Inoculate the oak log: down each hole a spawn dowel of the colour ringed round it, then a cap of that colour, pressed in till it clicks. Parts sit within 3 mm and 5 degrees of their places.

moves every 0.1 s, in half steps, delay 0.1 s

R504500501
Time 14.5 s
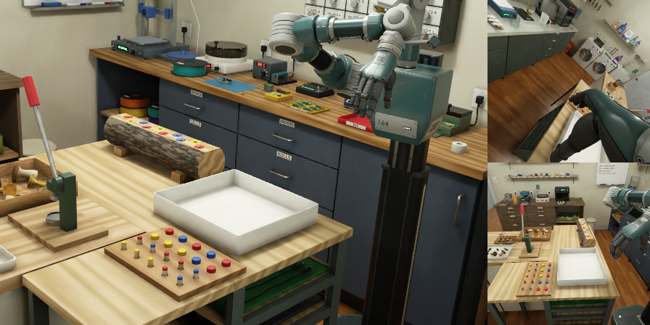C520 R592606650500600499443500418096t515488623i521606624m504606625r487607622l472604602e538574714

hold
Ri501500500r500489501l500498501
Ri502500500m501500500r500458494l502476507
Rm502500500r502436467l506446496
Rm502500500r503447447l507438468
Ri501500500r502475452l504460454
hold
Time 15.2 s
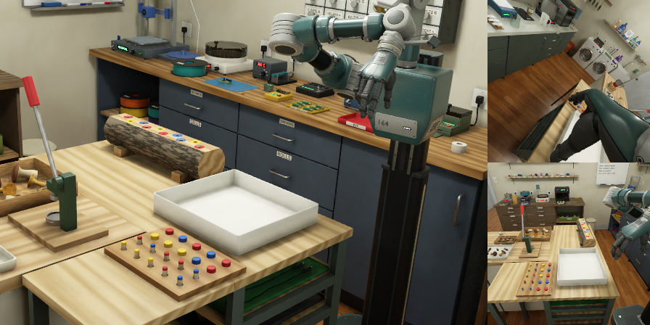C520 R592606650500600500443500418096t515488623i523606624m506606625r489544593l477552599e538575714

Rl501500485
Rr500500498l501500497
R504504501l501500498
R504516501r500500499e500518500
R502534501l500500498e500536500
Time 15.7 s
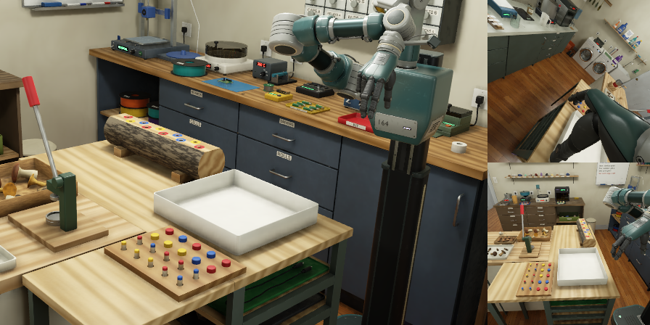C520 R592606650500600500443500418096t515488623i524605624m506606625r490540567l479539563e538575714

R502548501l500500498e498548499
R502552501e497550497
R504548501e499546498
R504542499e500542500
R504540499e500542500
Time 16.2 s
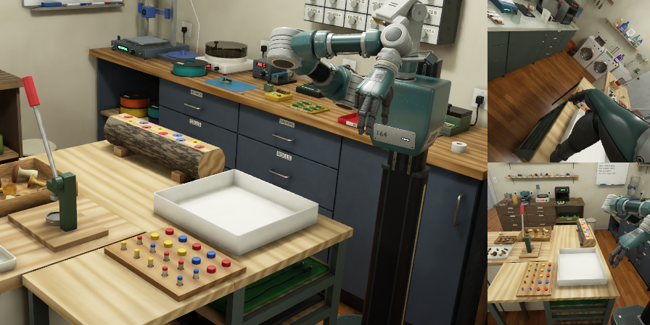C520 R592617650500600500443500418096t515488623i524605624m506606625r490540566l478539560e538585714

R504540501e500542500
R504540501e500544500
R504532501e502540501
R504518501e502528501
hold
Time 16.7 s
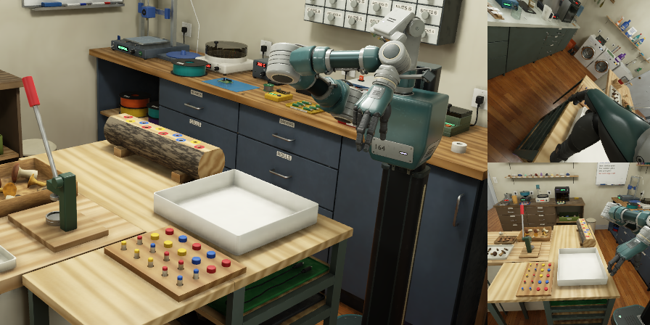C520 R592628650500600500443500418096t515488623i524605624m506606625r490540566l478539560e538596714

hold
hold
hold
hold
B504503505
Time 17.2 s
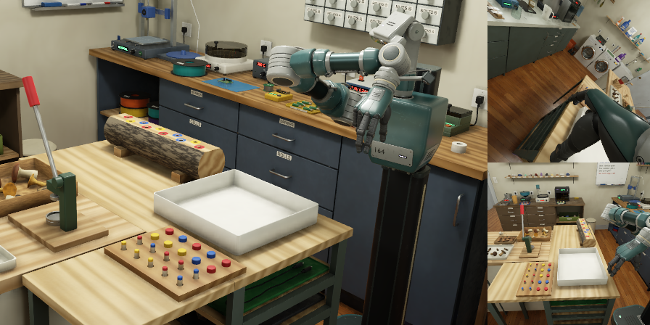C520 R592628650500600500443500418096t515488623i524605624m506606625r490540566l478539560e538597714

B514511517
B526522532
B537533546
R505504489 B544539554
B546540556
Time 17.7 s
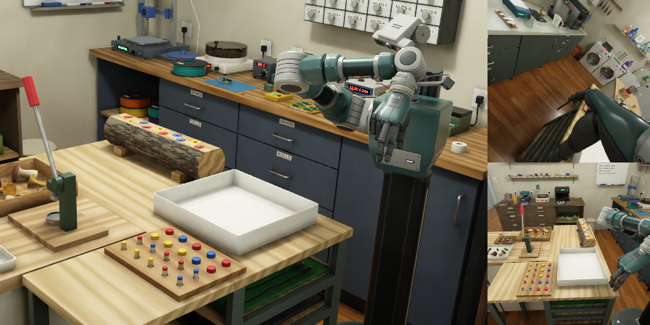C520 R604628632500600499451500413096t515488623i524605624m506606625r490540566l478539560e543597695

B542537553
B535531544
B525522532
B512511516
hold
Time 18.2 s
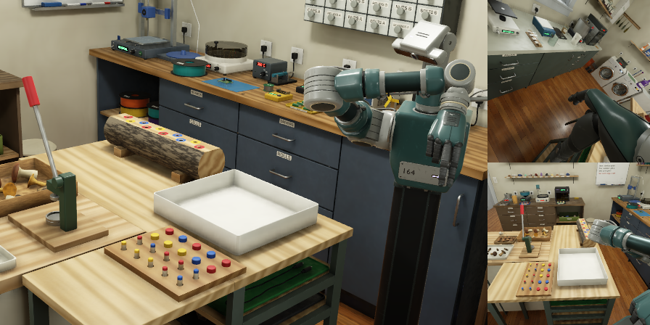C520 R628628603500600500466500406096t515488623i524605624m506606625r490540566l478539560e558597654

hold
hold
hold
hold
hold
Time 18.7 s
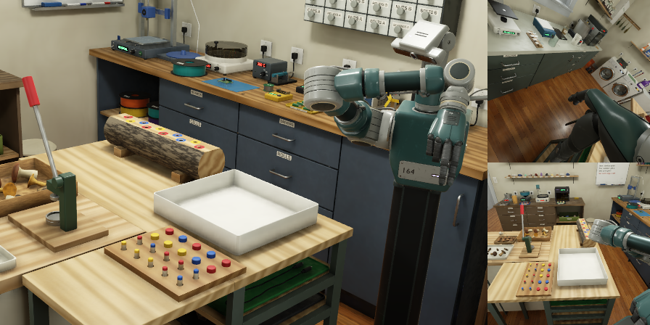C520 R627628604500600500466500406096t515488623i524605624m506606625r490540566l478539560e559597653

hold
hold
hold
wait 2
R506502502501500498500
R507504504504500495500
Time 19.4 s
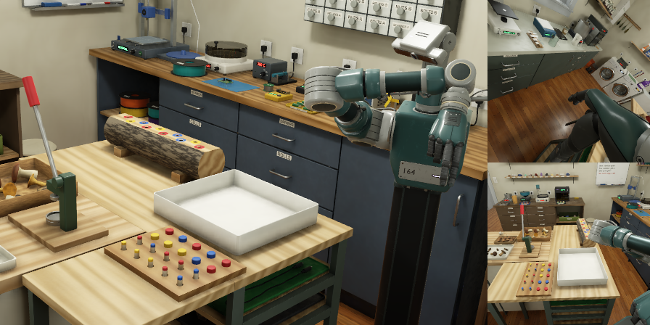C520 R628628604500600500466500406096t515488623i524605624m506606625r490540566l478539560e559597653

R512510508507500490500e494506500
R516514509511500484500e491508502
R521516512512500479500e487512501
R527518516517502471500e484518499
R532518520520502466500e482522499
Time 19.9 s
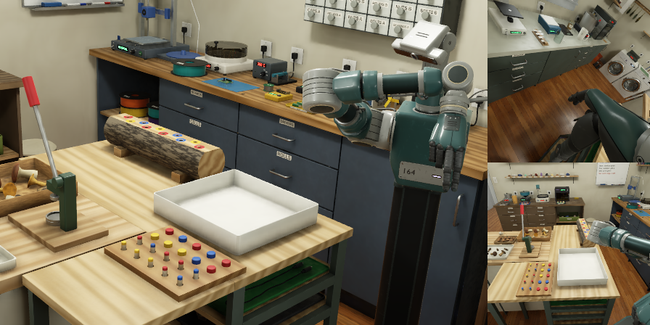C520 R631631606511599506467510406096t515488623i524605624m506606625r490540566l478539560e557599653

R537516523526504462500e481522501
R542512527529506456500e479526500
R546506530533508449500e475532501
R547496532537512444500e472534502
R547484532542516441500e471534506
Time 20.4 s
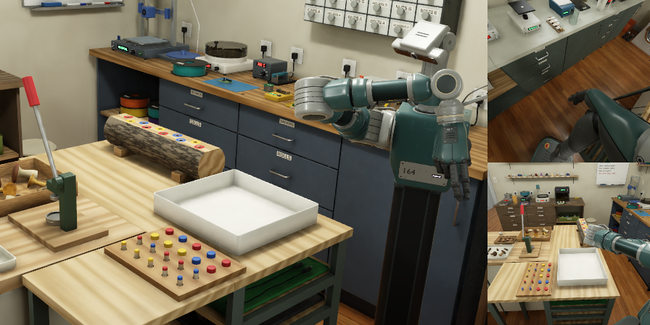C520 R642634612546585527472542413096t515488623i524605624m506606625r490540566l478539560e553604653

R546472530547520439500e471536506
R543458523552522434500e469540508
R536444512558526429500e468544510
R525430501562530429500e468546511
R512418487569534426500e467550513
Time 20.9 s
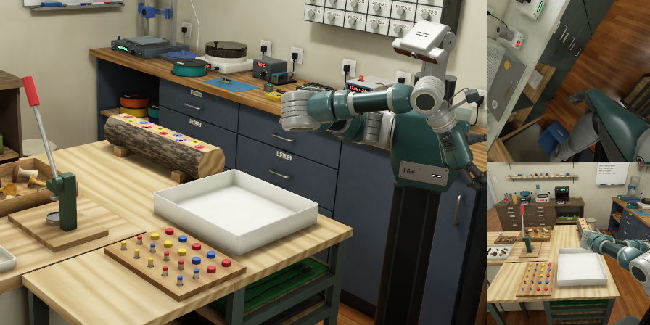C520 R654624619586531540496583444096t515488623i524605624m506606625r490540566l478539560e545613655

R496412470574536426500e468546516
R475412449580538425500e467550520
R454416428586540425500e467554522
R432428412591540424500e468552524
R412446395595540423500e469550527
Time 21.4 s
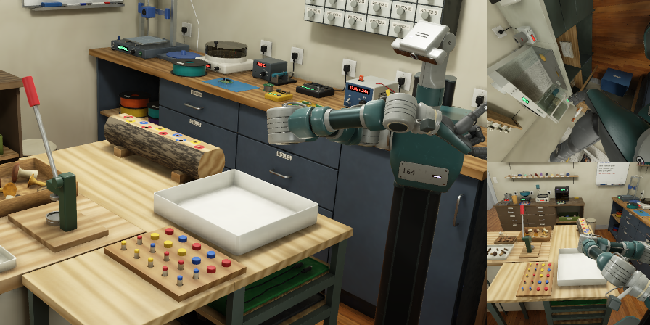C520 R650599608588453503547588498096t515488623i524605624m506606625r490540566l478539560e537625659

R390472385599540425500e471550529
R374500380601540425500e472552532
R362534381603538424500e471552535
R356566387605536424500
R356596402605534424500
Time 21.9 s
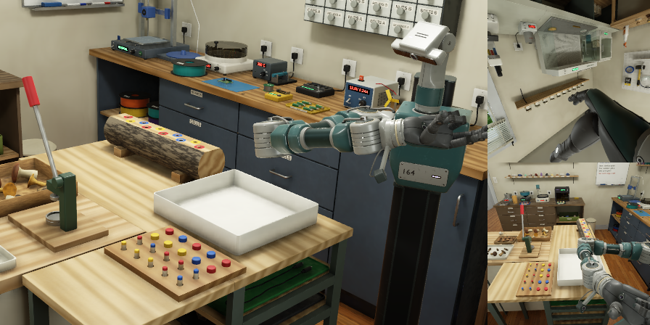C520 R619593576535441427594524526096t515488623i524605624m506606625r490540566l478539560e530636667

R358624422605534424500
R358644442603534424500
R346646464598538422500e477540550
R326638483590542420500e478542554
R315628505582544418500e479538558
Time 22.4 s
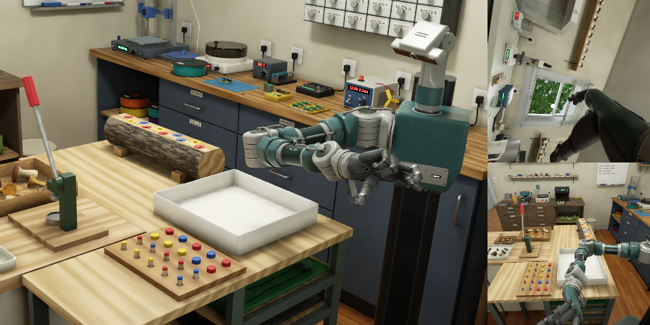C520 R579627556492519402584449483096t515488623i524605624m506606625r490540566l478539560e524647678

R319622527576544416500e481530559
R332612547573546419500e483522558
R347588556566548436500e485498544
R362550554557550460500e488478528
R371520550550550479500e491462510
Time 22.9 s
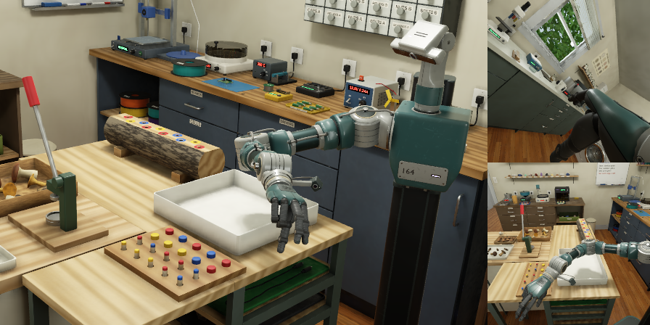C520 R534659565498580441521442421096t515488623i524605624m506606625r490540566l478539560e519653692

R379504552543552488500e493458504
R383494558538554490500e494458507
R392490563532554490500e496468507
R402486565528554489500e497470503
R414484567524550490500e496470505
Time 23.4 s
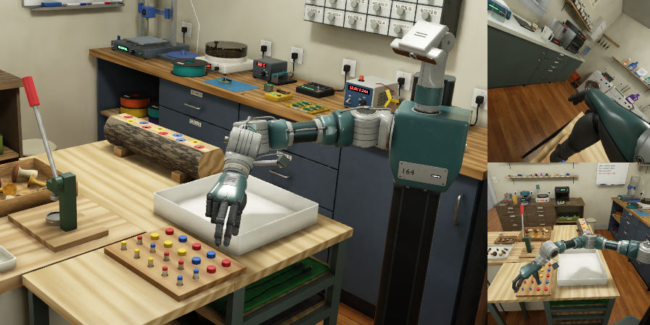C520 R503663581494597476473475407096t515488623i524605624m506606625r490540566l478539560e517643695

R427482564521546492500
R439482561517544492500
R448484556514540494500
R458486550510534495500
R467486542507526496500
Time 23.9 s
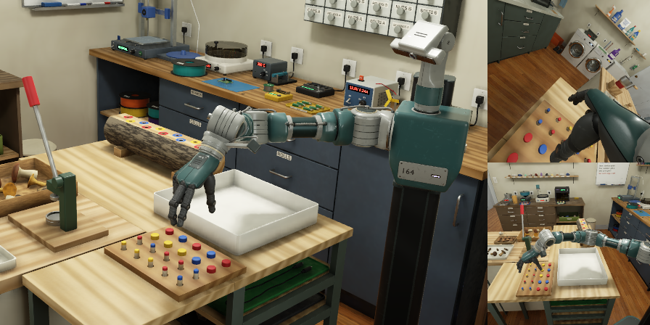C520 R484659597497600495436494423096t515488623i524605624m506606625r490540566l478539560e517638697

R476488533507520498500e501488504
R485490523504514499500e499486502
R494494513502510499500
R500498506
hold
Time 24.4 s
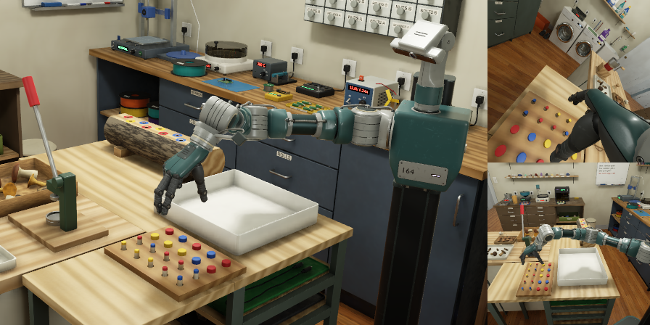C520 R478657605500600500424500435096t515488623i524605624m506606625r490540566l478539560e517635698

hold
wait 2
R504496501
R505494504
hold
hold
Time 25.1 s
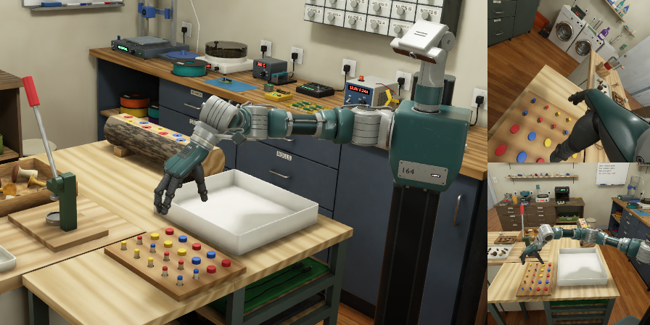C520 R478657605500600500424500435096t515488623i524605624m506606625r490540566l478539560e517635698

hold
R498512491t500502501i500495501m500498500
R495526480t500507501i500489501m500492500
R491546466t500511501i500486501m500488500
R486560461t500512501i500488500m500488500
R484572456t500513500i500489500m500488500
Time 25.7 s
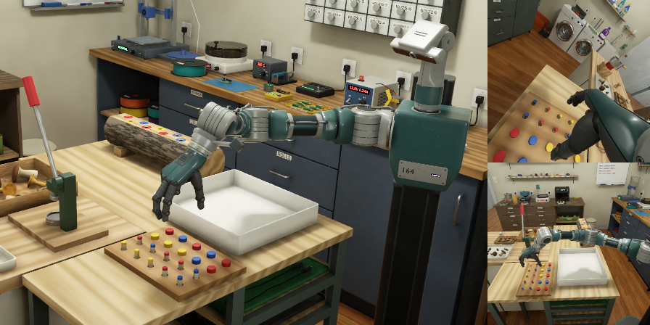C520 R476662602501600500424500435088t515494624i524595626m506599625r490540566l478539560e517636695

R481574457499502502500t500512500i500489500m500488500
R485570458t500512500i500489500m500488500
R488564463t500512500i500489500m500488500
R493552475t500511500i500488500m500488500
R494536484499502502500t500510500i500489500m500488500
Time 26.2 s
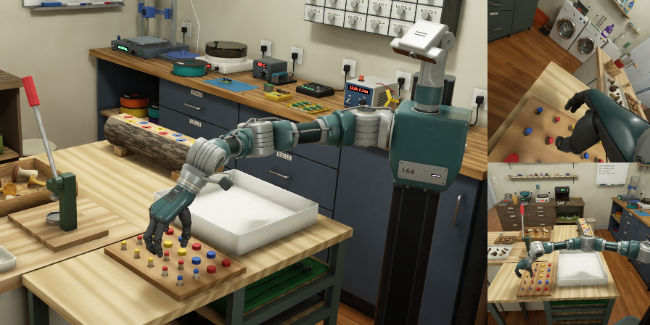C520 R472680590500600500423500436052t515512625i524578626m506581625r490540566l478539560e521642683

R500516494t500509500i500494500m500495500
R502504499t500504500i500497500m500495500
Rt500503500m500497500
Rt500503499i500497499m500497499l501500499
R503498503t500502500i500497500m500498500
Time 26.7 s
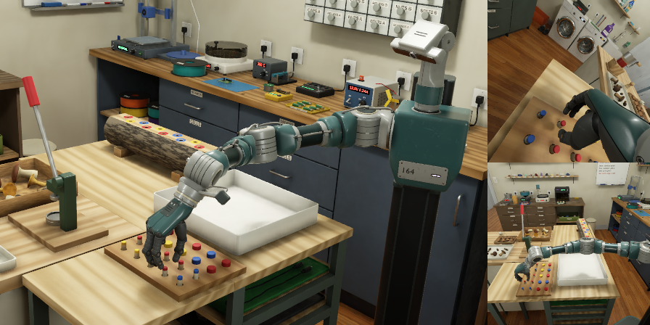C520 R470685588500600500423500437030t515523625i524568626m506569625r490540566l478539560e523644680

R503510505t500501500i500499500
R502522507t500504500i500498500m500498500r500500499l500500499
R501528504t500501500i500498500r501500500l500500501
R501522502t500505500i500495500m500495500l500500501
R504512501t500504500i500495500
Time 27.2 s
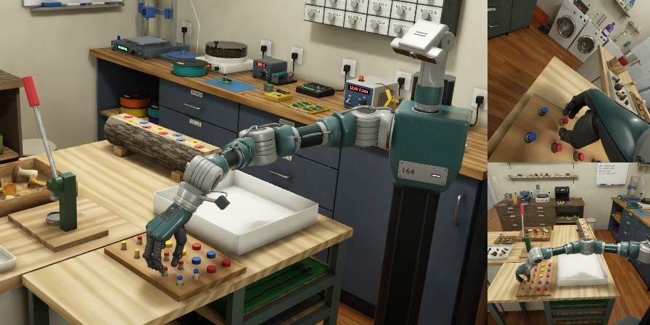C520 R470689589500600500423500437023t515527624i524564625m506566625r490540566l479539559e522646681

Rt500504500i500495500m500496500r499500500
Rt500504500i500495500m500495500r499500500l500500499
Rt500504500i500496500m500495500
Rt500504500m500495500
Rt500504500
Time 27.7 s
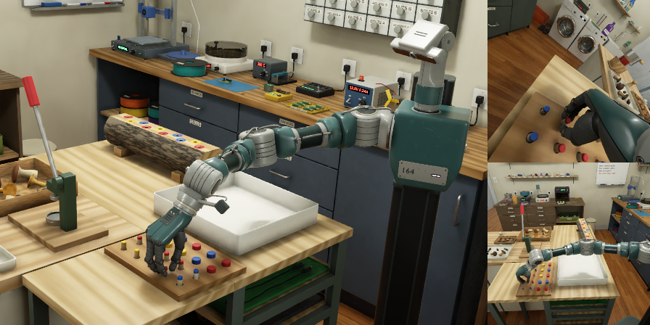C520 R470691588500600500423500437010t515533624i524557626m506559625r490540566l479539560e523647681

Rt500501500i500499500m500499500
Rt500505499i499496499m500498499r500501499l500500499
Rt500509497i499494498m500495498r500500497l501500497
hold
Rt501509497m500495498r500500497l501501497
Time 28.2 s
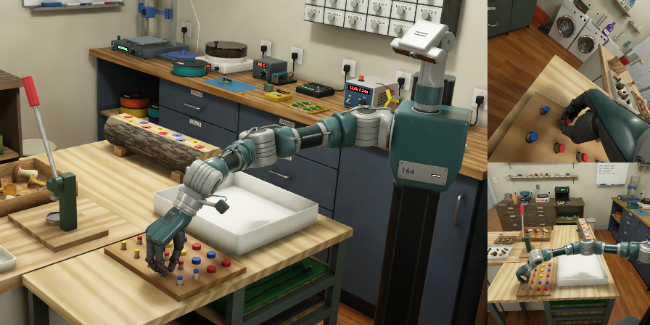C520 R470691588500600500423500437004t515536624i523554625m506557625r490540565l479539558e523647681

R503488503i499495499m500495498r500500497l501501497
R503474503
R504456501r500500497l500500498e500480492
R504448507r500501497l500500498e498476501
R504448543500496500500e481482544
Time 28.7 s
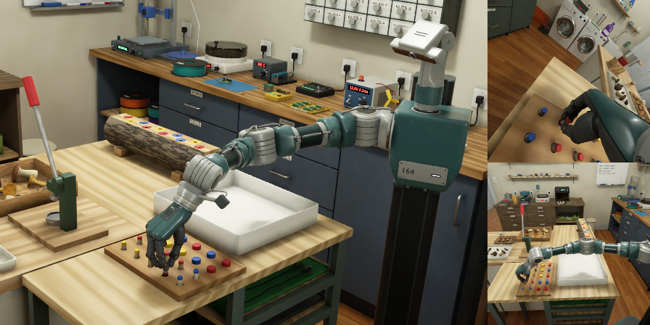C520 R470687589500600500423500436003t516537624i524553626m506556625r490540561l479540554e522645681

R503458584500492500500i499496498r500501497l500501498e466490588
R503468611501490498500e465496613
R505474618501490498500e474496619
R510478617501490498500r500501499l500501499e482490620
R508476617500490500500
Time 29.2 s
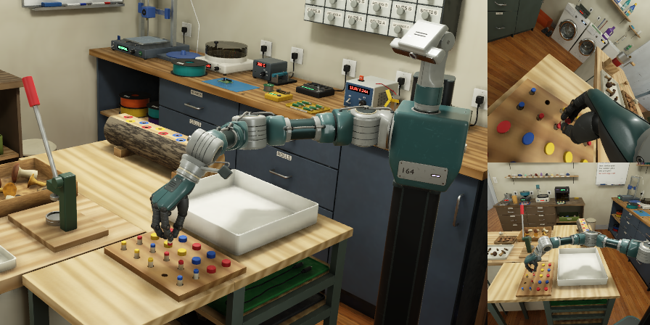C520 R471677608500600500427500432003t516537624i524553625m506556625r490541557l478541552e516642703

R508478617500490500500
R507478619501490498500r499502499
R507480619501488498500
R505480618501488498500
R505480618501490498500
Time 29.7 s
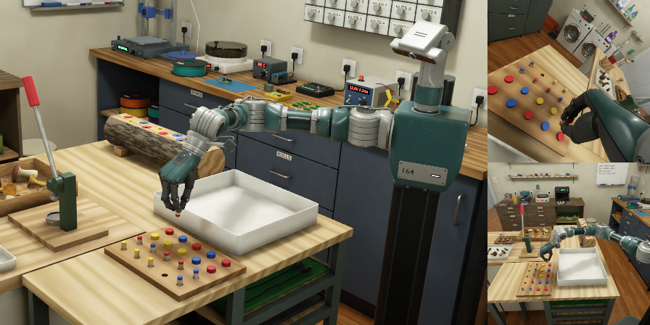C520 R473672638500600500433500426003t516537624i524553625m506556625r490543556l478542551e517638733

R507480619501490498500
R507480619500490500500
R506480616500490500500e545490588
R506482616501490498500
R506482616501490498500
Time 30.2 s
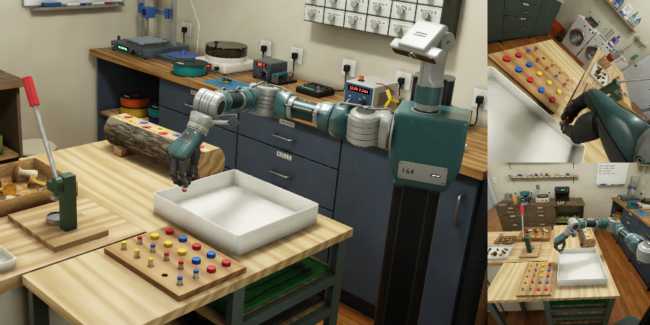C520 R474668668499600500440500420003t516537624i524553625m506556625r490543556l478542551e527633759

R507482619500490500500
R508482617500490500500
R506482616501490498500e554508557
R506484616502490499500e549514547
R506484616502490499500m500494497e548518543
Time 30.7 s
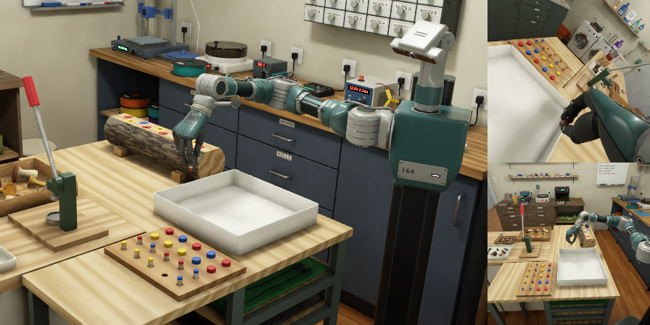C520 R475664698500600500447499415003t516537624i524553625m506556625r490543556l478542551e542633777

R506484616500490500500
R505484614500490500500
R505486614500490500500
R504486607502490499500
R505488597502490499500
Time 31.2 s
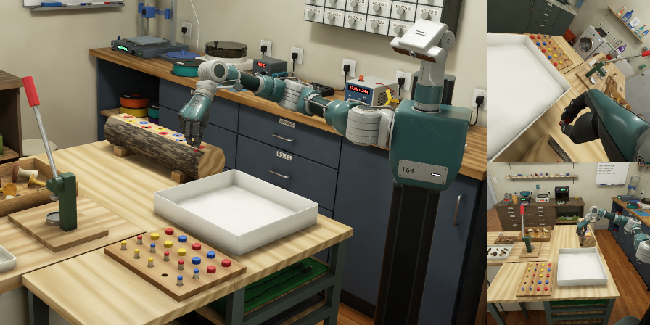C520 R477660728499600500455499411003t516537624i524553625m507556625r490543556l478542551e554636787

R506492574501490498500
R504496551500492500500
R502498523
R500500506502498501500
hold
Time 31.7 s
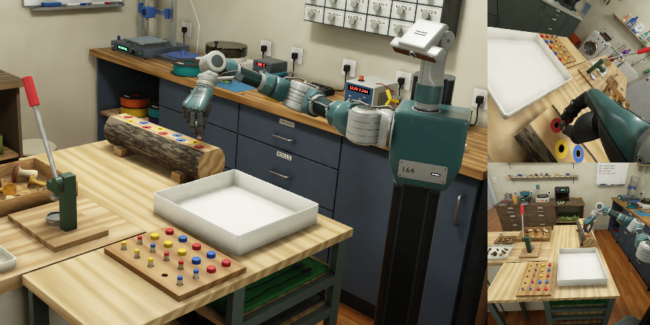C520 R477659746500600500461500408003t516537624i524553625m507556625r490543556l478542551e558637789

hold
R503498497
hold
R503506497
R504520495
R506528495
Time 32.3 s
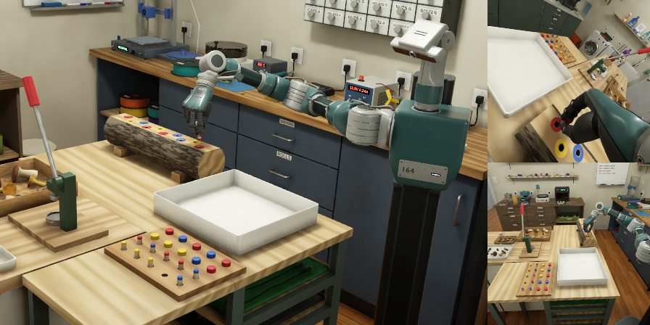C520 R478659746500600500462500408003t516537624i524553625m507556625r490543556l478542551e558637789

R503524497
R503516497
R501512496
R503510497
hold
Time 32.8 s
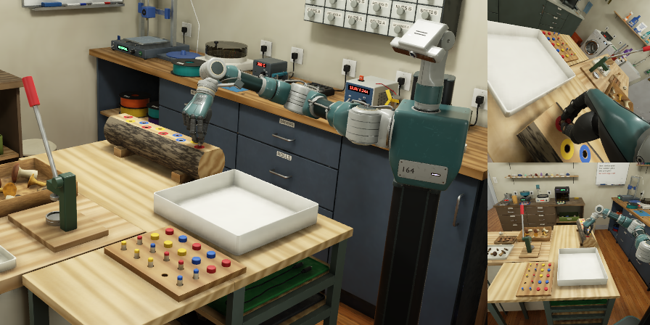C520 R478664746500600500462500408003t516537624i524553625m507556625r490543556l478542551e559640790

Rt501507498i499498499
Rt502508497i499497499
hold
R501500498
R496498499t501508498
R499496498
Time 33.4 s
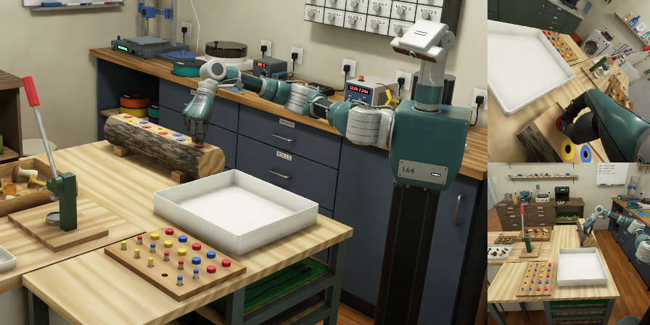C520 R478665746500600500462500408003t516537624i523554625m507556625r490543556l478542551e559640790

R507494496
R510494495
R501494498
hold
R501496498t500507498i500497499m499495498
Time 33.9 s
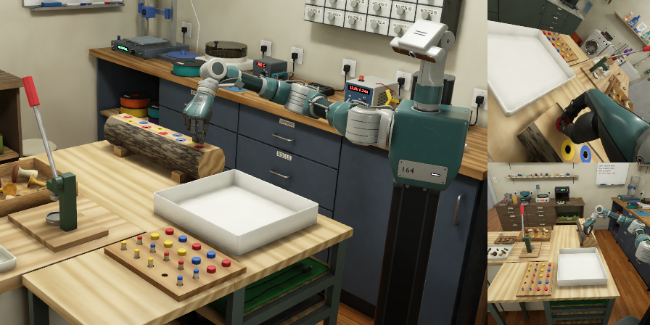C520 R478664746500600500462500408003t516536624i523554625m507556625r490543556l478542551e559639790

R506496495t500505498i500498499m499496498
R503496497r500500501l500500501
Rr500499501
Rm500497499
hold
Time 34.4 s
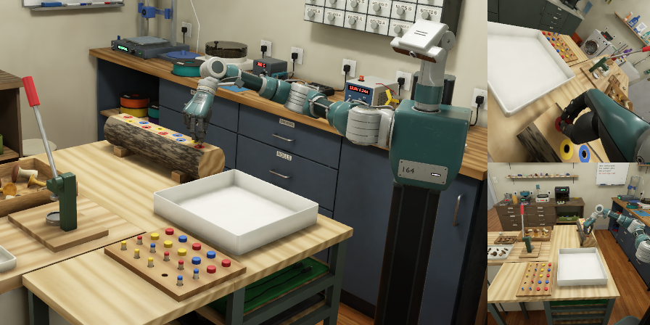C520 R478663746500600500462500408003t516536624i524554625m506555624r490543557l478542552e559639790

hold
hold
hold
R500500494
hold
hold
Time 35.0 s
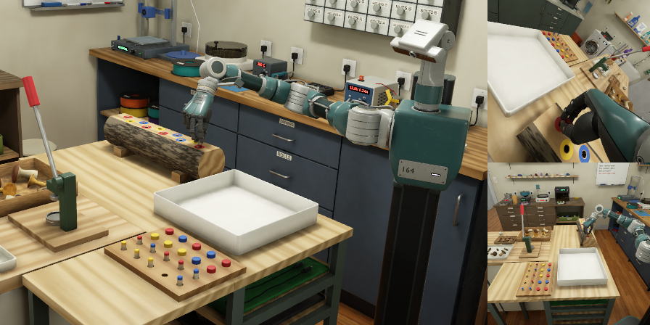C520 R478663746500600500462500408003t516536624i524554625m506556625r490542557l478542552e559639790

hold
R501500496
R499502496
R499508496
R501514496
hold
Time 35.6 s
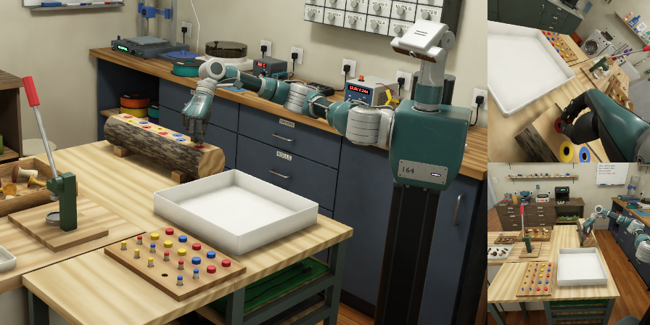C520 R477665745500600500462500408003t516536624i524554625m506556625r490542557l478542552e558639790

Rt499505499l501499500
Rt499506499m500496498
Rt499507498l501500500
Rt499508498i499497500m500495498r500501499
R498500499i499497499l500501499
R496498499
R503496497
R510496493
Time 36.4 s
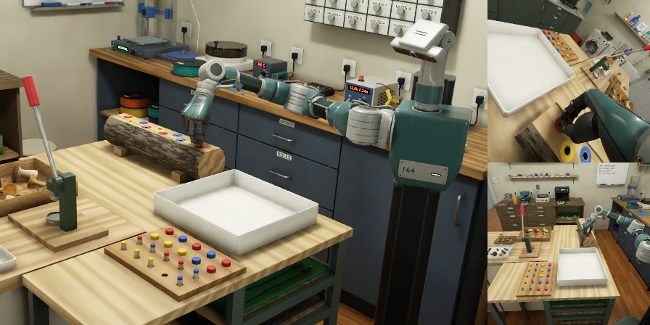C520 R477665745500600500462500408002t516537624i524553625m506556625r490543556l478542551e558640790

R507496496
R498496499t498506498i500498500m500496498
R496496499t498505498i500499500
R501496496r500500501l501499501
hold
